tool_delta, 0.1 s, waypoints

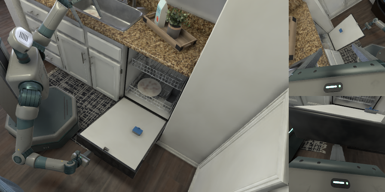R -214 1503 567, 37 61 71, 88 1 -47, 0. L -234 683 1081, 46 85 -25, -71 18 -67, 128. Camera 1760, 11 79 61, 99 -14 0

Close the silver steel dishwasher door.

R510502495499502499500 L499500500499501499500
